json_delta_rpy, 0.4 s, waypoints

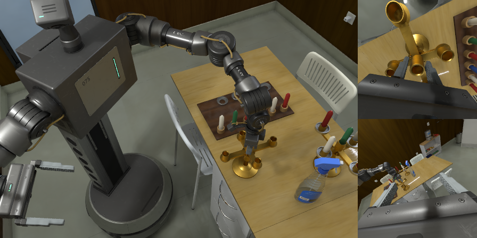R 391 -399 579, 80 52 -30, 49 -86 -16, 110. L 646 192 168, 0 0 -100, -27 96 0, 43. Camera 792 -488 1195, -36 51 -78, 86 51 -6

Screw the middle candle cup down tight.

{"right": {"position": {"x": -0.1, "y": -0.1, "z": 0.0}, "rotation": {"roll": 0.0, "pitch": 0.0, "yaw": -0.2}}, "left": {"position": {"x": 1.1, "y": -0.2, "z": -0.3}, "rotation": {"roll": 0.0, "pitch": 0.0, "yaw": -0.3}, "grip": 0.00}}
